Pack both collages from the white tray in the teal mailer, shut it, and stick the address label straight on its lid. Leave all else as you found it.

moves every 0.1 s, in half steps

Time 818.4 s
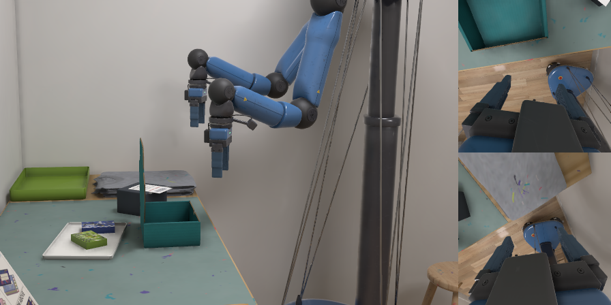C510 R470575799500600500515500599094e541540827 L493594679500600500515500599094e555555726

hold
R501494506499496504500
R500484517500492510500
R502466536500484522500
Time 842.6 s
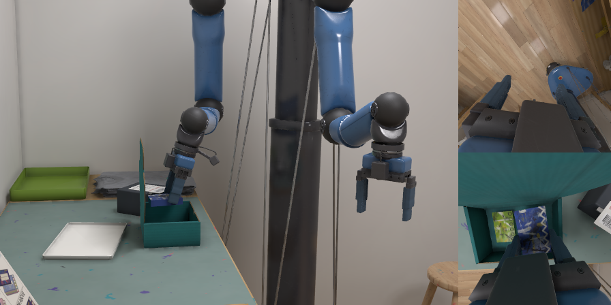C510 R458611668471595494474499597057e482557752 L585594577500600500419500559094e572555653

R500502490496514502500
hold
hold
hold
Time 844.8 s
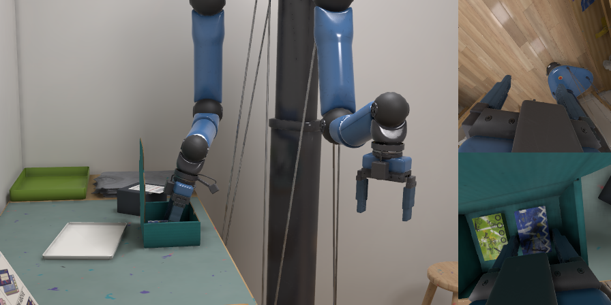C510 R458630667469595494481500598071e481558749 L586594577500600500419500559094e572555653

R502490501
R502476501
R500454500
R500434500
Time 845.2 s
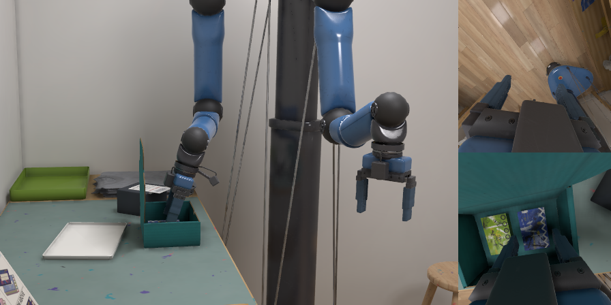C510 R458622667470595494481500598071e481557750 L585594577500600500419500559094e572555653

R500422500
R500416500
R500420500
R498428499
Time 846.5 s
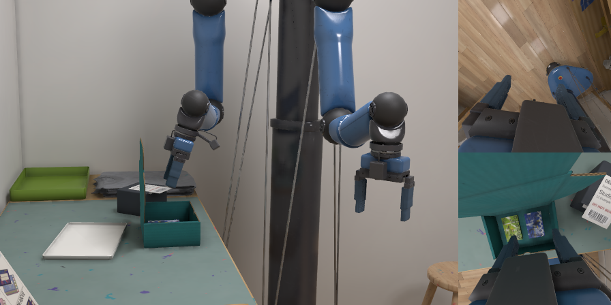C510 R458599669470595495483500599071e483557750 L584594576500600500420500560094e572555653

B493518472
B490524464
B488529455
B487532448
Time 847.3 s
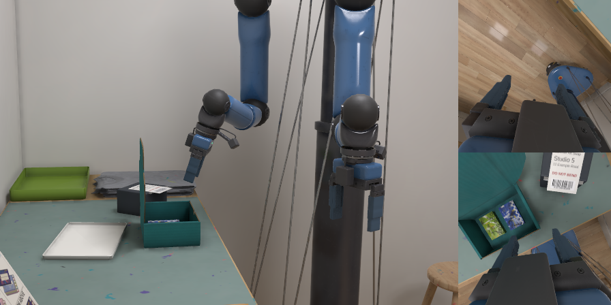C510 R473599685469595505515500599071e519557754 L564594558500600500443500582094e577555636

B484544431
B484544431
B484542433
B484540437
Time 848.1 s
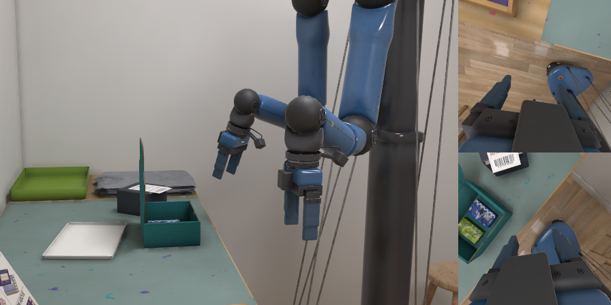C510 R496598696473595515548500588071e565557744 L536594545500600500475500597094e574555613

B492519469
B494513478
B497507488
hold
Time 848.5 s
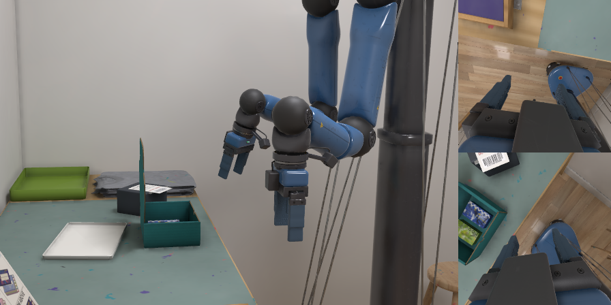C510 R500598697474595517554500584071e573557741 L530594544500600500482500598094e573555609

hold
hold
hold
hold
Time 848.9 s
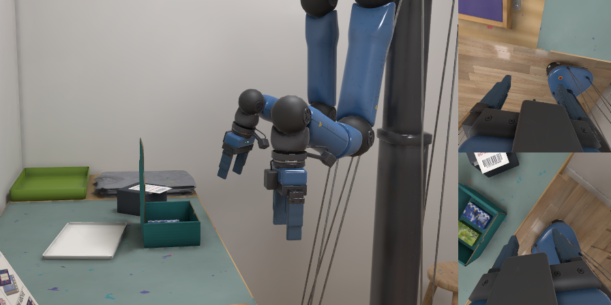C510 R500599698474595517554500584071e573557741 L530594545500600500482500598094e573555609

hold
R490498500499492502500 L490500508502506501460
R476498503498480503500 L475498522504512505460
R458498505497464505500 L452498538506522509460
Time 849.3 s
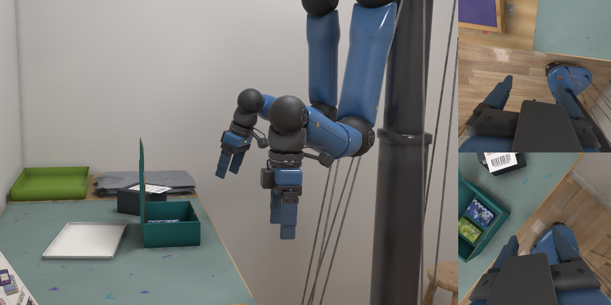C510 R496598698471595513545501590071e574557741 L526594547497600502489498599081e573555609

R443496505495450507500 L436498551506532512460
R434494503495442507500 L425498560508540513460
R432494504494438508500 L421498565511542515470
R432494504494436508500 L419498565511542515500
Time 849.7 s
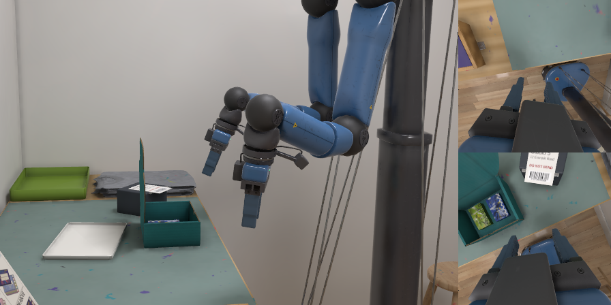C510 R482597699464593494501507600071e573558738 L509593561489599511519491598037e570555611

R433494505496436509500 L419496565510542517500
R432492504496436509500 L420496567510542517500
R433494505494436508500 L421496565510540517500
R434494503494436508500 L421496565511540515500
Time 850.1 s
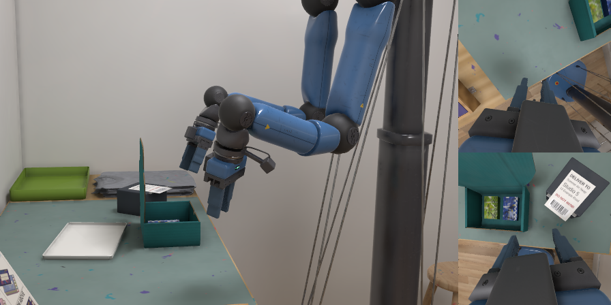C510 R467596700467590473454509588071e565558734 L492593576483596523550488586030e564553611

R438494501494436508500 L420496567511542515500
R438492499494434508500 L420496567510542517500
R439492497496436509460 L421496565510542517500
R440490492496436509460 L423496566511542515500
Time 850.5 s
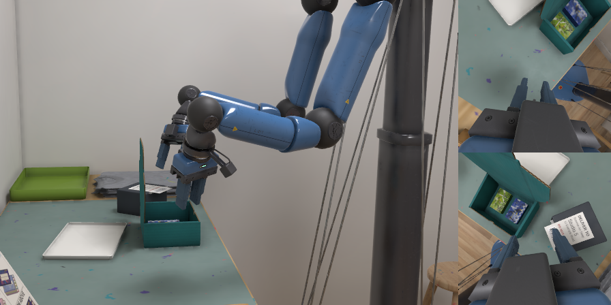C510 R453595700479587455417508555071e547556733 L474592591482591536576489564030e555550610

R441490491494436508460 L423496566511542515500
R442488489494436508500 L424494564510540517500
R444488486494438508469 L425494563510540517500
R446488483494440508500 L429496561511540515500
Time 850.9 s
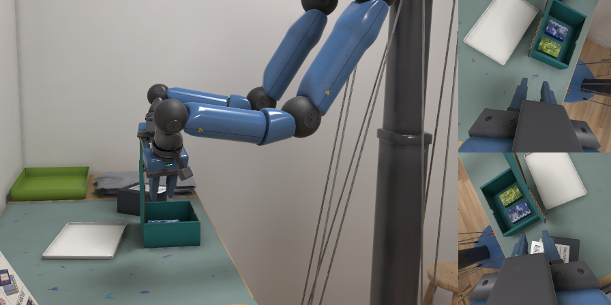C510 R440592697498584446401504510031e524547733 L458591606486586549593495536030e541544609

R453490484496444509500 L435496555510536514500
R466492486498458506500 L453496540505526511500
R480494491498474503500 L471496524503516507500
R493496495499488502500 L489498509502506504500
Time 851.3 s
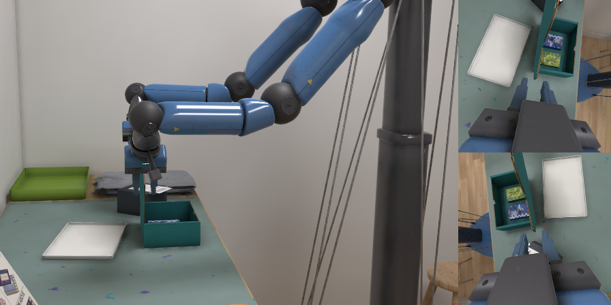C510 R433591695511583445402500481031e507535732 L448591614490583555598500518030e530536608

L501498503
hold
hold
R499506497 L499504502
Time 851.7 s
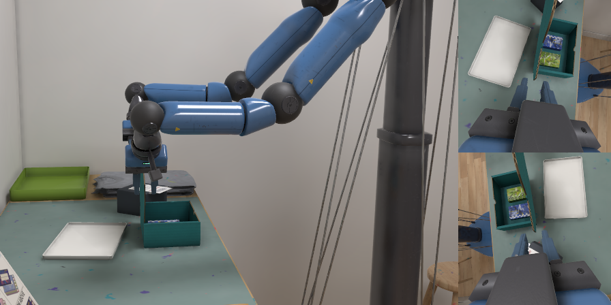C510 R433591694511583445402500481031e507535731 L449591614489583555598500519030e530535608

R500510493 L498508506
R504516488 L498516511
R506522485 L500522514
R507526483 L500524514
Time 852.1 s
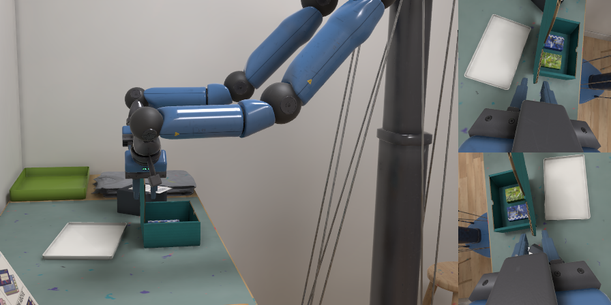C510 R434595691511583445402500481031e507535730 L448595616490583555598500519030e530536609

R507524483 L500524514
R505518486 L499518512
R501510491 L500512507
R501504496
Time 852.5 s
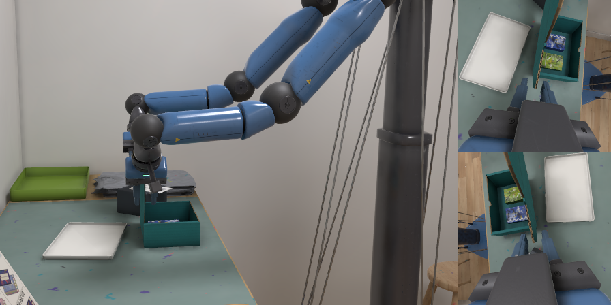C510 R435598689511583445402500481031e507535729 L448599618489583555598500519030e529536610

hold
R502500501500500500470 L500498500500500500470
hold
hold
hold
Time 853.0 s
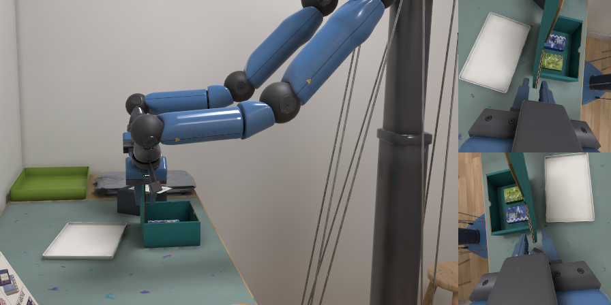C510 R435599689511583445402500481031e507535729 L448599618489583555598500519024e529535610

hold
hold
hold
hold
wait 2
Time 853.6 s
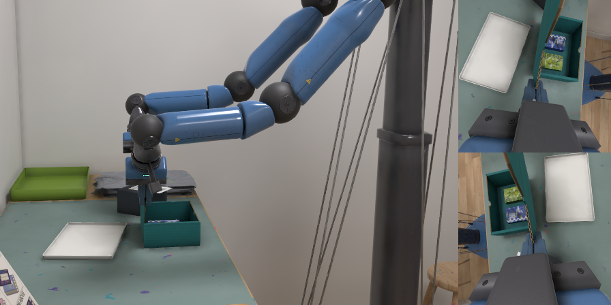C510 R435599689511583445402500481006e507535729 L448599618489583555598500519006e529535610

R503498499500506500500 L504500501500494500500
R507498500500514500500 L508500503500486500500
R512498501500526500500 L512500504500474500500
R517498500500538500500 L517500507500462500500
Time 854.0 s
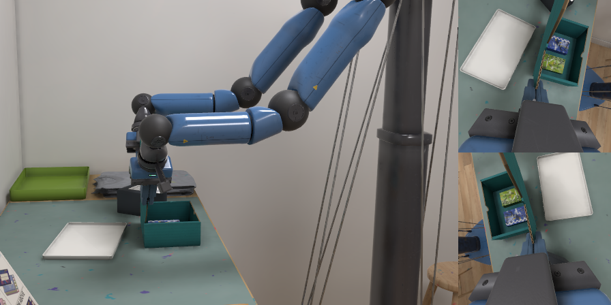C510 R436599689503583444400500496006e512539730 L450599619481583553594500533006e535540612

R523500499500550500500 L520500509500450500500
R525500495500556500500 L523500513500444500500
R525500493500558500500 L521500519500440500500
R523500487499560502500 L517500521500440500500
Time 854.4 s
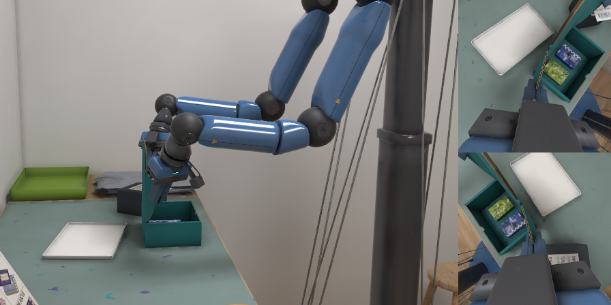C510 R441599689482583447406500533006e530550730 L454599621463583542575500566006e552551619

R523500484499560504500 L516502523501442503500
R524502483498558506500 L515502525501442506500
R524504483497556508500 L515504525500444510500
R524504483495554511500 L515504525501446513500
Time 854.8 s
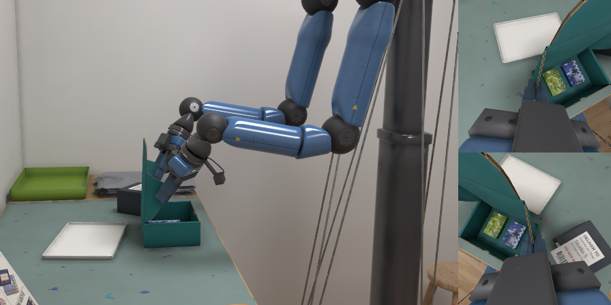C510 R446599686455581462433497574006e548556730 L458599626444580519535502594006e568556626

R521508483493550514500 L515508525501450516500
R520510485491546516500 L513510523500454517500
R519512486489540519500 L512512521501458520500
R516514487490536522500 L510512517501464523500
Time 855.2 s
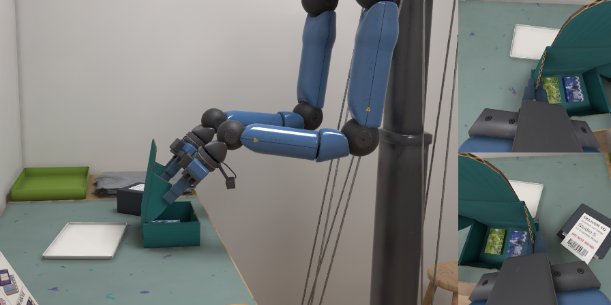C510 R451601683433571476462496593006e560558732 L461601630430571498501504600006e581558629

R515514489490530522500 L511514515502470526500
R516516491489522524500 L510516514501476527500
R515518493489518524500 L509518511501482527500
R515520493490516525500 L510518510501484527500
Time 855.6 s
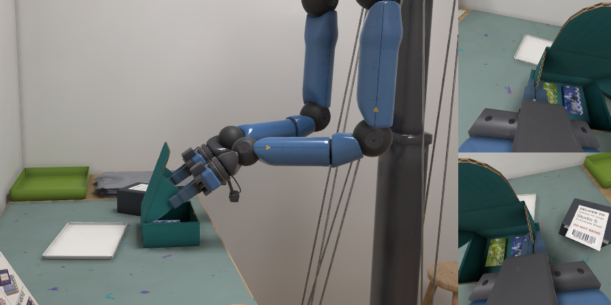C510 R454604681418555483480499598006e567558735 L463604632418555485483501599005e589558628

R511520495490512525500 L510518507501488527500
R509520497490508525500 L507518507498492528500
R508520498493504524500 L507518505497494525500
R507520497494502523500 L507518505499496523500
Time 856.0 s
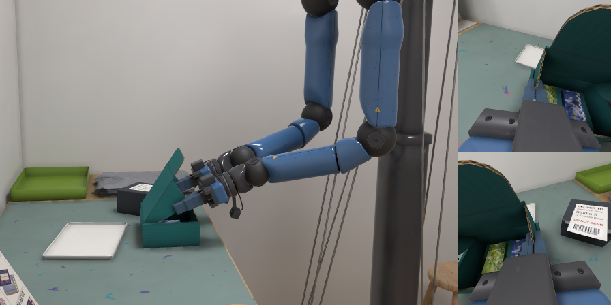C510 R456607681409539485485502599006e569558736 L465608634410539480478498597005e591558628

R506518499494502520500 L505516503497498522500
R506516499495500518500 L503514502496498519515
R504512498497500515500 L502510501497500515500
R501508498498500511500 L500504500498500511500
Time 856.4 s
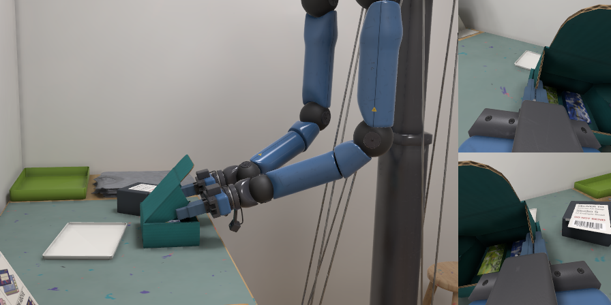C510 R457611681404524485485503599006e567558735 L466611634405524479477497597012e589558628

L500500500
R500502500 L500500500501500503500
L500500500
hold
